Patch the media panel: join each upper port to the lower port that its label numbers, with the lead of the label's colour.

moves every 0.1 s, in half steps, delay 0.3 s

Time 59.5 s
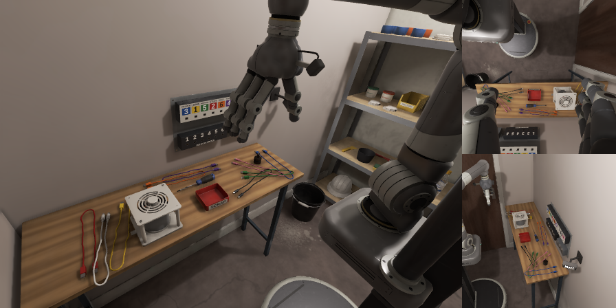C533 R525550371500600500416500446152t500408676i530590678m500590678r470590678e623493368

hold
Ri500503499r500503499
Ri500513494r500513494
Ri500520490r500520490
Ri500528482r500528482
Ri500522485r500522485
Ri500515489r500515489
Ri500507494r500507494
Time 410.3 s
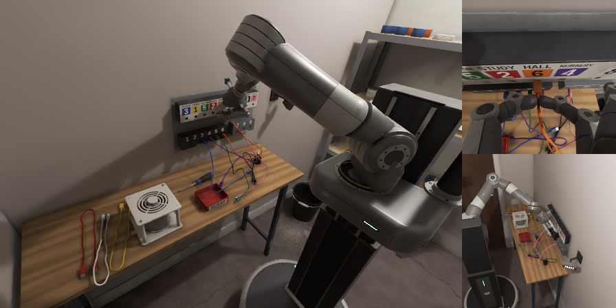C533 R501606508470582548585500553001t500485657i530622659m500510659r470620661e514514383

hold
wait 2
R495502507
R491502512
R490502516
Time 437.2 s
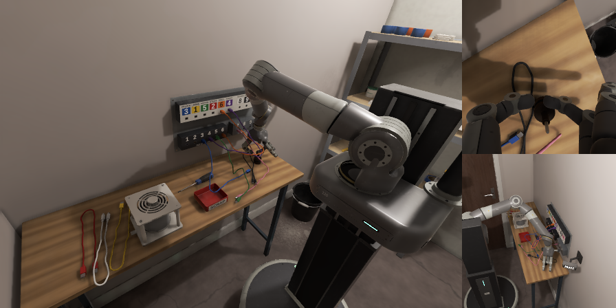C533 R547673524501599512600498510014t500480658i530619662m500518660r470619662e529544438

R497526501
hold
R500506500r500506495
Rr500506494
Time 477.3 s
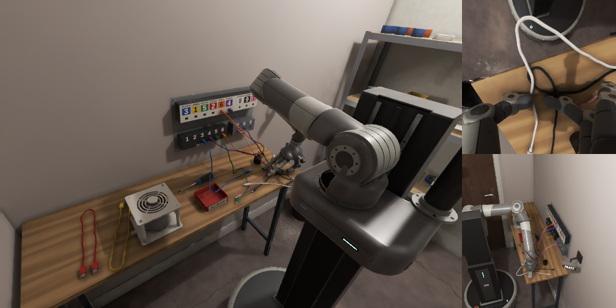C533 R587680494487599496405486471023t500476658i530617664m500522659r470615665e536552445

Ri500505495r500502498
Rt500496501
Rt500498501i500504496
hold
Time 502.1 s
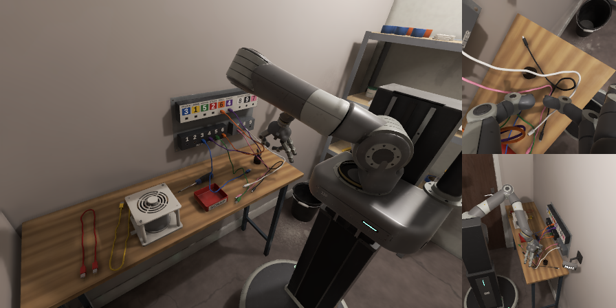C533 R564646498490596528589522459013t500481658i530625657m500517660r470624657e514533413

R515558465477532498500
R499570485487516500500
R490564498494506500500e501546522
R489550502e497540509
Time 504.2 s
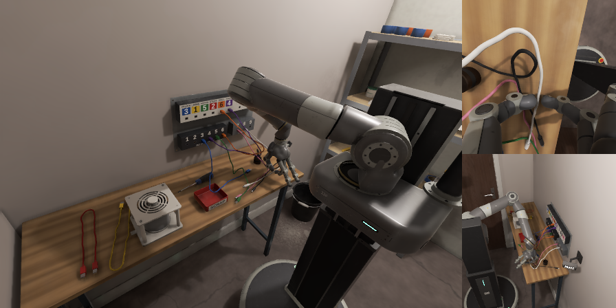C533 R570672483502600498563497422006t500484658i530625657m500513660r470624657e516547423

Rt500504500m500495500
Rt500504500m500495500
Rt500505500m500494499
Rt500504497i500499501m500492495r500500501
Rt500513492i500496503m500479486r500498502
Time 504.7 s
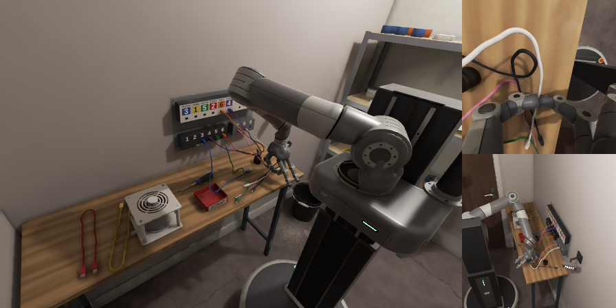C533 R570672483502600498563497422000t500487658i530625657m500509661r470624657e516547423

Rt500520485i500493506m500469475r500493506
Rt500522484i500492506m500467472r500493506
Rt500521484i500492506m500467472r500492506
Ri500492506r500492506
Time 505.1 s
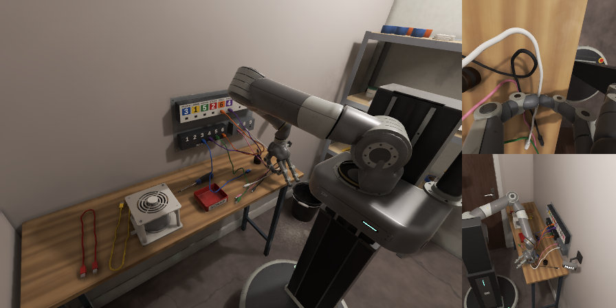C533 R570672483502600498563497422000t500488659i530624658m500508662r470625657e516547423

Ri500492505r500492506
Ri500492505r500492505
R495500496501504503500i500492505r500492505
R486500491506508507500i500492505r500492505
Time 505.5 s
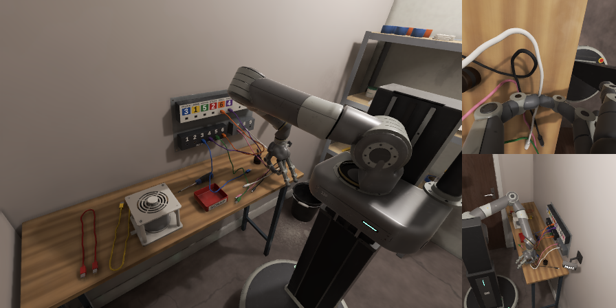C533 R570672483502600498563497422000t500489659i530614665m500508662r470615664e516547423

R481500487510512508500i500492505r500492505
R478502485512514509500i500492504r500492505
R474502484512514509500r500493503
R470504483509512510500r500496502
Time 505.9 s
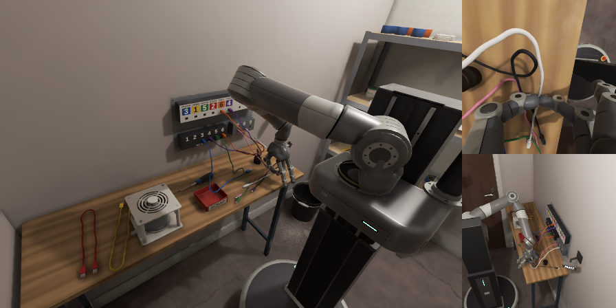C533 R568672482499600500560500420000t500489659i530604672m500508662r470606671e516545422

R469504484507512509500i500497501r500498501
R471504485508510507500r500498501
R479502488507506505500
hold
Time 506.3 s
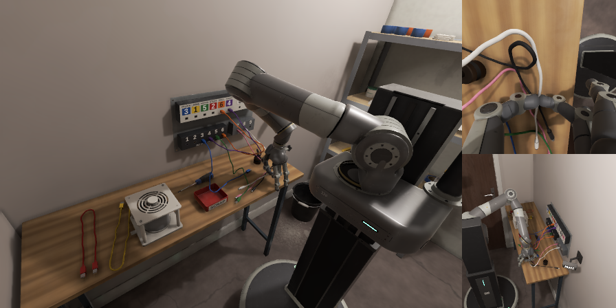C533 R562673479493599509551511415000t500489659i530597676m500508662r470597675e515541418

R498500499499502502500
Rr500499500
hold
Rt500518487i500503499m500470476r500503499
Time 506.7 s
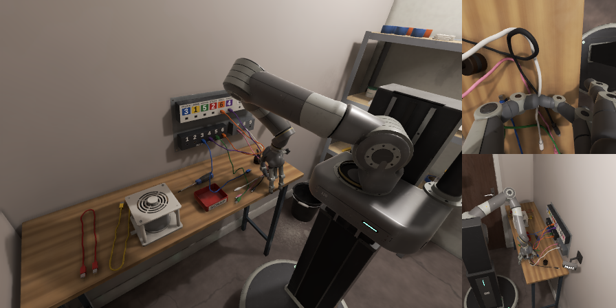C533 R558673477490599513546517413000t500489659i530594676m500508662r470595676e513540415

Rt500506493i500514493m500486488r500515492
Rt500493498i500521487m500506496r500521487
Rt500488499i500524484m500514498r500522486
Rt500487500i500518487m500516499r500516489
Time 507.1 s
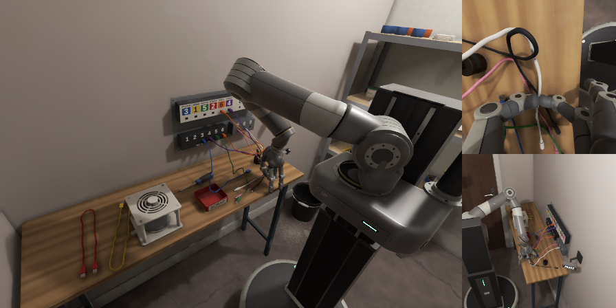C533 R558673477490599513546516413000t500489659i530595676m500508662r470595676e514540415

Rt500491501i500511491m500511502r500511491
Ri500505496m500504501
Rt500499500
Rm500499500r500503497
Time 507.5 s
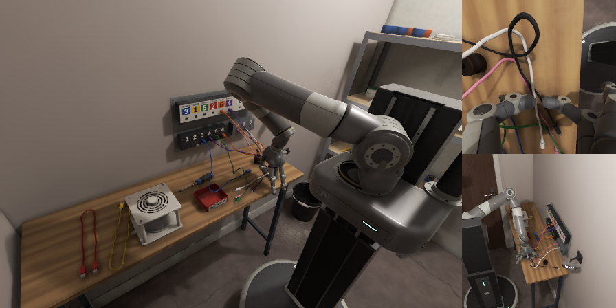C533 R558673477490599513546516413015t500480657i530620661m500518659r470620661e514539415

Rr500503497
R501492498r500503497
R500476494
R496466488r500503497
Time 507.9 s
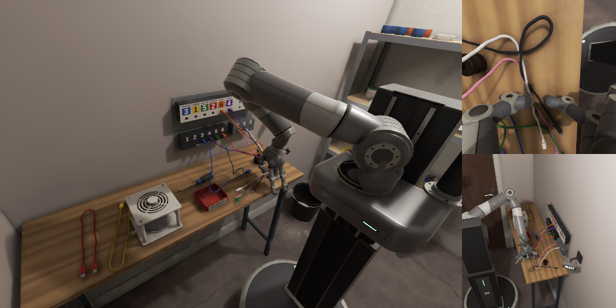C533 R558673477490599513546516413023t500476657i530625656m500522660r470620661e514540415

R491464479r500503497
R487468476r500503497
R485474477r500503497
R489482483r500504496
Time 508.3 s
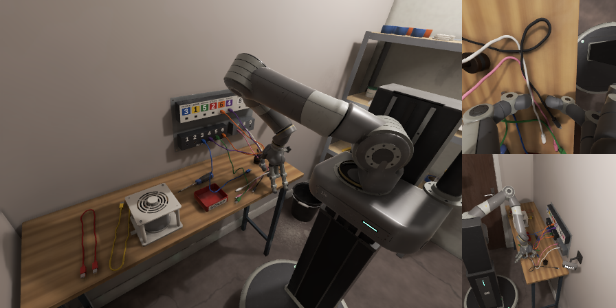C533 R558669476489599513546516413023t500476657i530625657m500522660r470618663e513536413

hold
Rt500501501r500506495
hold
hold
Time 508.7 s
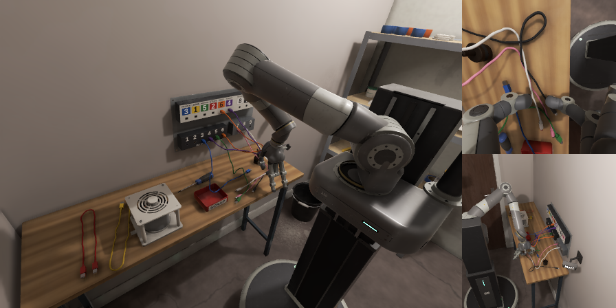C533 R555663471489599513546517413023t500476657i530625657m500522660r470615665e513530407

R498500476r500505496
R492500452r500505496
R476500444496500505500r500505496e493488468
R459502449490498509500r500504496
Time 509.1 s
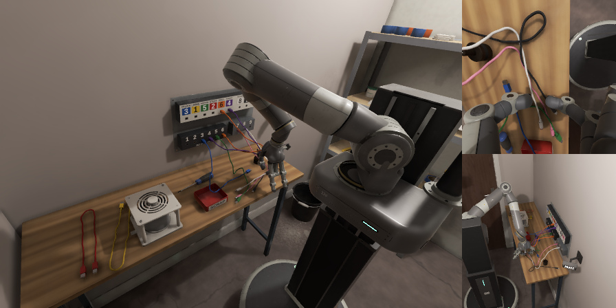C533 R555663471489599513546516413022t500476658i530625657m500522660r470618663e513529407

R447506459485496512500r500503497
R442508468481496516500
R443512477478496520500t500500499
R448514490475496523500
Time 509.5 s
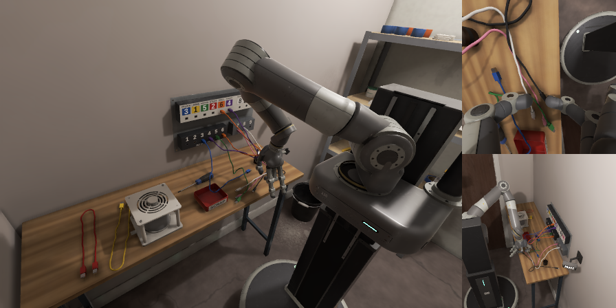C533 R550663460486599510546515412022t500477658i530625657m500522660r470622659e512526400

R455516496472494524500t500499499
R460518498472494524500
R464516499475496521500t500499500
R468512499480496518500
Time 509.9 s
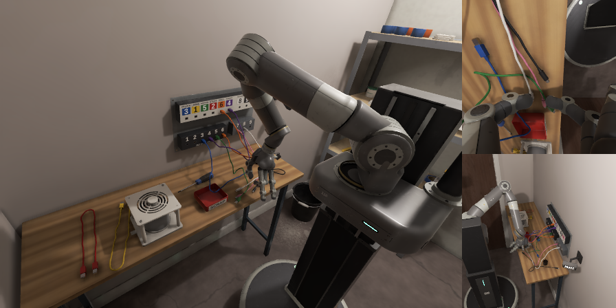C533 R537666454472596494546508412021t500477658i530625657m500522660r470624657e516524408

R481506499490498511500
R496502499496498505500
hold
R500500500500500500500
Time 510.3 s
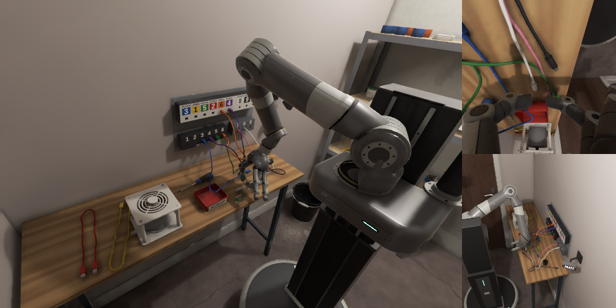C533 R528669453458588476549499413022t500476657i530625657m500522660r470624657e522528423

hold
R499502502t500500501
R492520504500496500500
R486536508500492500500
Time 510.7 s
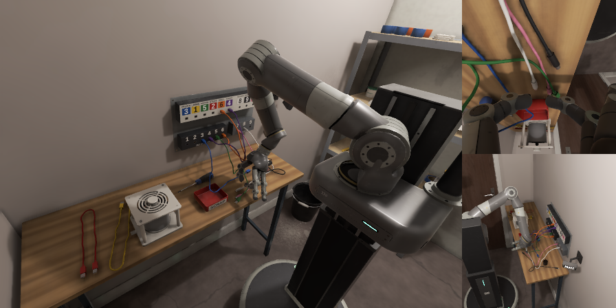C533 R527669453457586474549499413022t500476657i530625657m500522660r470624657e523529425

R488540508502492501500
R492536504
R496532500
R497526501500500500500
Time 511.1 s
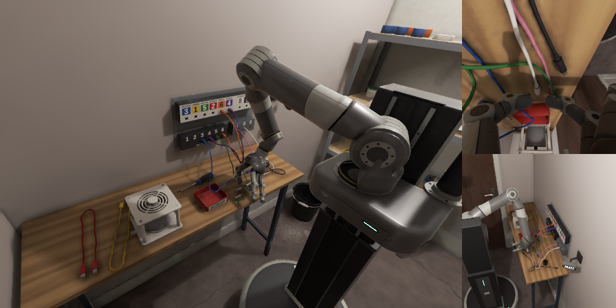C533 R525675454458586472553499415022t500476658i530625657m500522660r470624657e522533426

R500514500
R500506500
hold
hold
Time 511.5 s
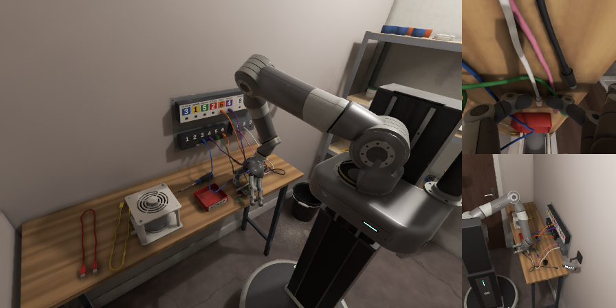C533 R524680455458586472554499416023t500476658i530625657m500522660r470624657e522539428

Rt500505500m500496501
hold
Rm500500501
Rt500503500m500501500
Rt500503500
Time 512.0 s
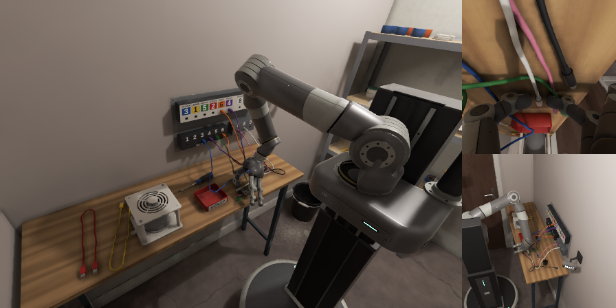C533 R524680455458586472554499416022t500477658i530625657m500522660r470624657e522539428

hold
Rt500503501m500501501
Rt500503500
hold
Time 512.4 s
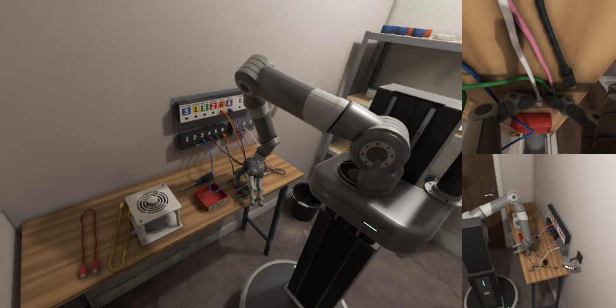C533 R524680454458586472554499416017t500482657i530625657m500522659r470624657e522539428

Rt500503500
hold
hold
Rt500502500
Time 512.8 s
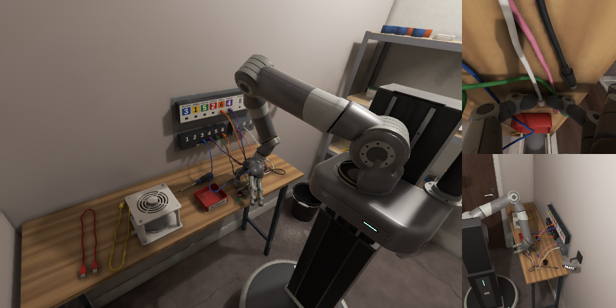C533 R524680455458586472554499416015t500484657i530625657m500522659r470624657e522539428

Rt500502500
hold
Rt500502500
hold
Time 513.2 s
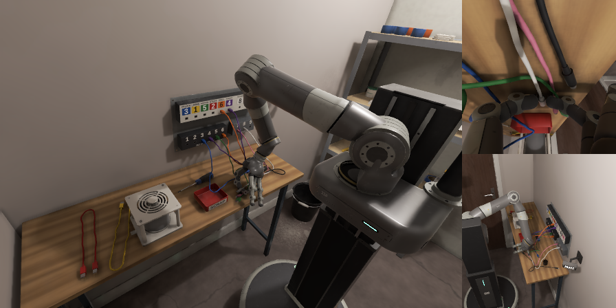C533 R524681455458586472554499416012t500487657i530625657m500522659r470624657e522539428

Rt500502501
Rt500498501
Rt500504497i500498502m500489496r500497503
Rt500512491i500494505m500477488r500493506
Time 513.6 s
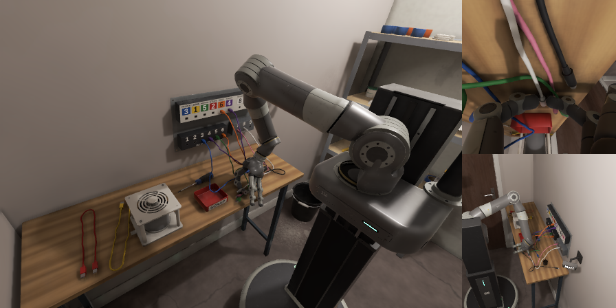C533 R524681455458586472554499416011t500488657i530625657m500522659r470624657e522539428

Rt500517487i500491507m500469481
Ri500492507r500492506
Rt500516489i500492506r500492506
Ri500492506r500492506
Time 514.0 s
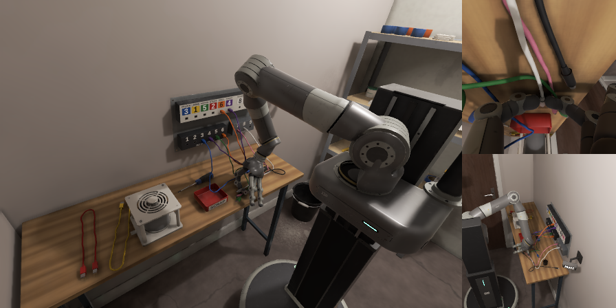C533 R524681454458586472554499416007t500490656i530623659m500520658r470622659e522539428

Rt500517488i500492505r500492505
Ri500492505r500492505
R503494499i500492505r500492505
R511474493i500492504m500470482r500492505
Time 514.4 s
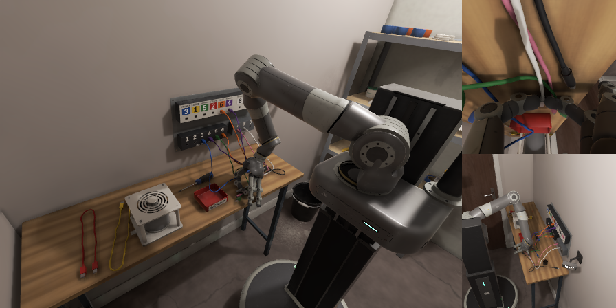C533 R524681454458586472554499416006t500490656i530613667m500520658r470613667e522539428

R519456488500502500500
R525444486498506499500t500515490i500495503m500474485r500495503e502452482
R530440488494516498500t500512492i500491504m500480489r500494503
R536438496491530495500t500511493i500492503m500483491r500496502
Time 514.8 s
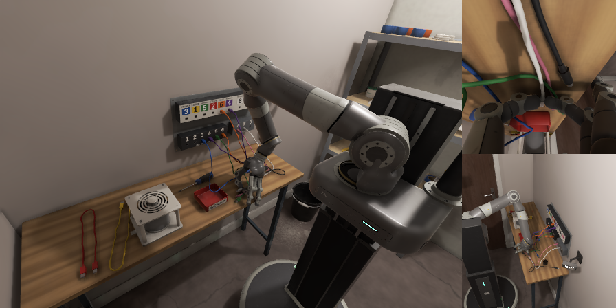C533 R525678454458586472553499416006t500490657i530603673m500519659r470603673e522537428

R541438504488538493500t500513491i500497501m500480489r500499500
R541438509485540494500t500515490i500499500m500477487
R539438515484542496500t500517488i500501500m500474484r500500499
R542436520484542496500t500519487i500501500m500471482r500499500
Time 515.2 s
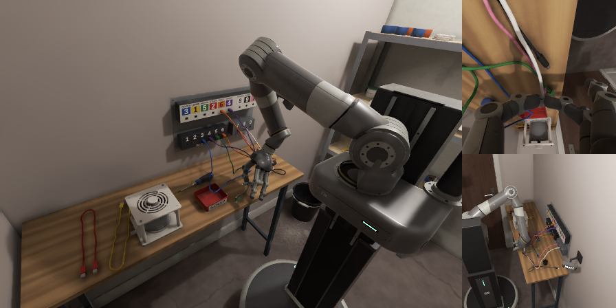C533 R532665452456586475541495409005t500490658i530593677m500518659r470597676e525525425

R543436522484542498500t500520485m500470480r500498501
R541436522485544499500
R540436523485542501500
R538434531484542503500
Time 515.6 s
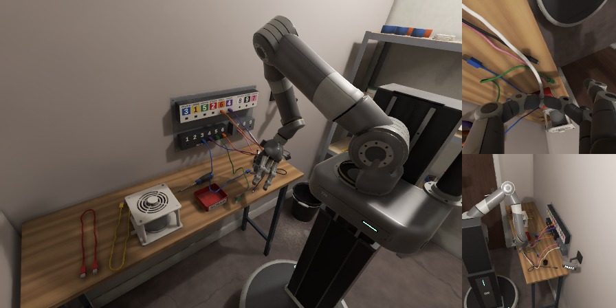C533 R541651455452585481510483402005t500490658i530594677m500518659r470596676e534512426

R537434539484540503500
R532436546486536503500
R526438552488534504500e536468494
R522440557490532505500
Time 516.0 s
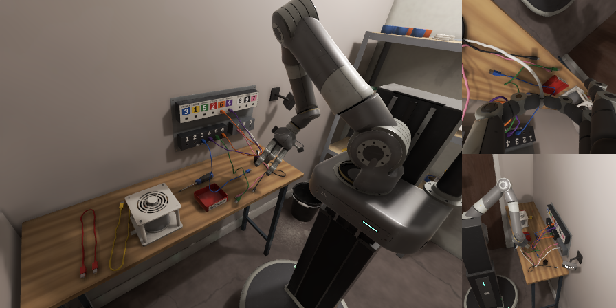C533 R550636461446583488477472407005t500490658i530594677m500518659r470595677e545500426

R516442559492530505500
R511442562492528505500
R502444565492528505500
R487446565493526506500
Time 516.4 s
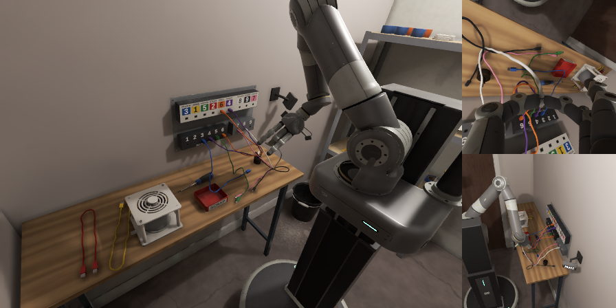C533 R556622472441581496454463419005t500490658i530594677m500518659r470595677e554492425

R471452566496522505500
R459460564497518503500
R450466560497514503500
R444472560499514504500
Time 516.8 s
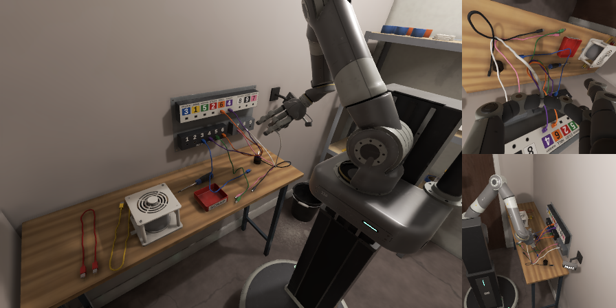C533 R556610487438578504440456434005t500490658i530594677m500518659r470595677e560488424

R442482560499512504500
R442492560499510504500
R444502558499510504500
R451514552
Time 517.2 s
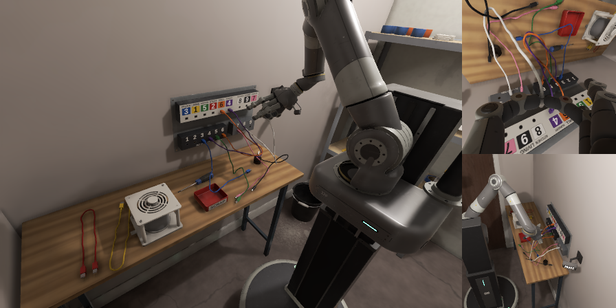C533 R546602501437577509433452443005t500490658i530594677m500518659r470595677e559488423

R462520546502504501500
R469522538
R480516525
R492508510
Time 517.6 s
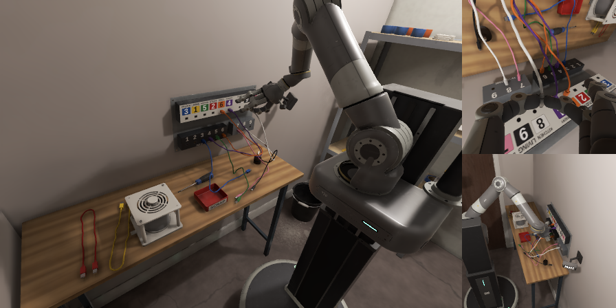C533 R534602514436576511431450448005t500490658i530594677m500518659r470595677e555493427

Rt500519486m500471481r500499500
Rt500516489i500497501m500476486r500497501
Rt500513491i500495502m500481489r500495502
Rt500512492i500513493m500482490r500514493
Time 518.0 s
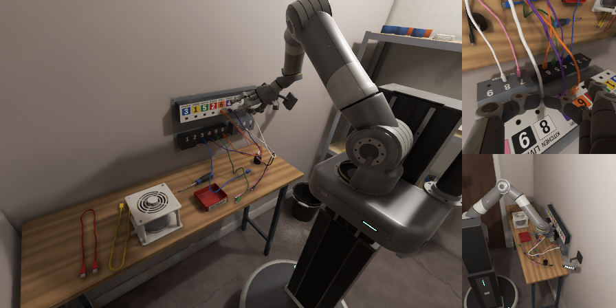C533 R529606520436576513431450448005t500490658i530594677m500518659r470595677e553498431

Ri500519489r500519489
Ri500519489r500519489
Ri500518488r500518488
Ri500515489r500515489
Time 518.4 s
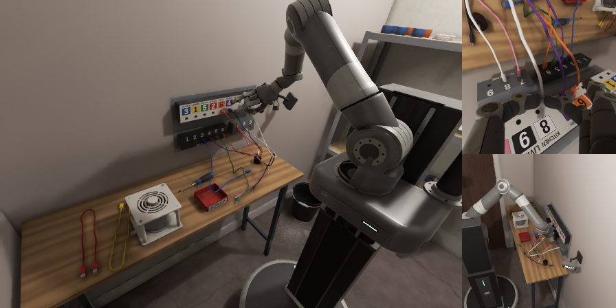C533 R529605520436576513430450448005t500490659i530593677m500518660r470594677e553498431

Ri500512490r500513490
Ri500508493
Rr500504496
hold
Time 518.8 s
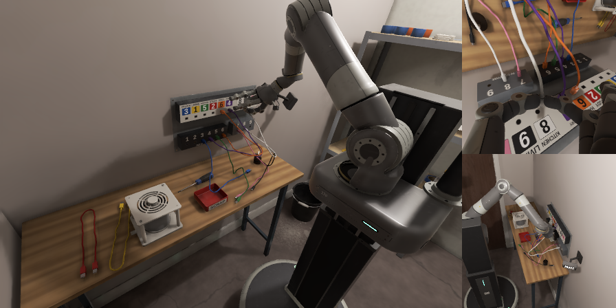C533 R529605519436576513431450448005t500490659i530618662m500518660r470619662e553498431

hold
R495500513490498505500
R488502526480496508500
R489506530481496506500
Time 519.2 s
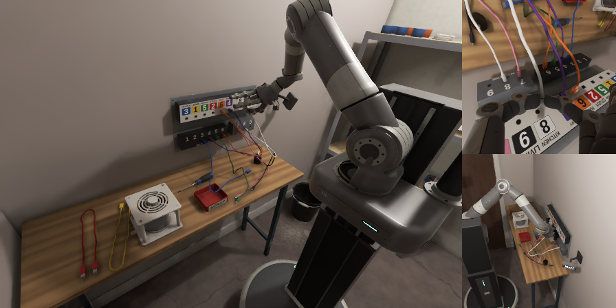C533 R529605519436576513431450448005t500490659i530626656m500518660r470624658e553498431

R488504526485498505500
R486498520492498504500
R487498519
R487500517
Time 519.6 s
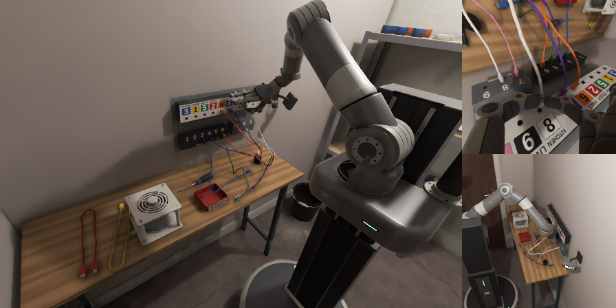C533 R527606524433574503433443452005t500490659i530626656m500518660r470622660e556503438

R490502511
hold
hold
hold
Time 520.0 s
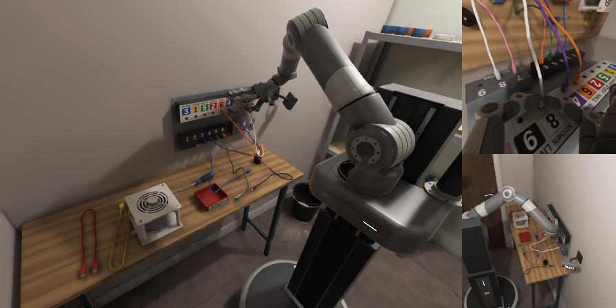C533 R524606528432574500435440454005t500490659i530626656m500518660r470622660e558508442

hold
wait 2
R499496504495496496500
R500494506490492492500
R500496506488490491500
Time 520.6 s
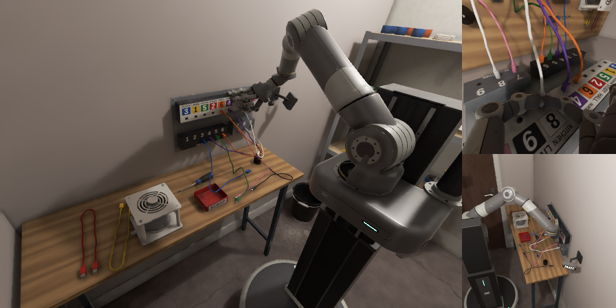C533 R524606528432574500435440454005t500490659i530626656m500518660r470622660e558508443

R498496506488490491500
R497496508490492492500
R497496508493494495500
hold
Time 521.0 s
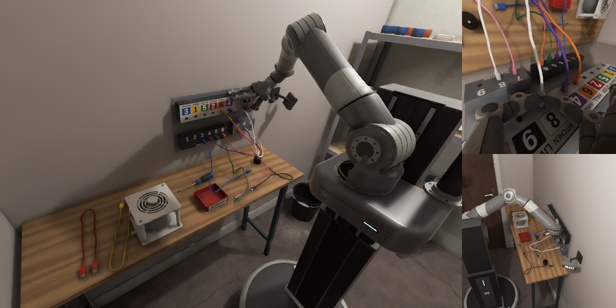C533 R524606529436576492434440454005t500490659i530626656m500518660r470621660e559511445

R495500507
Rr500506494
R498500499
hold
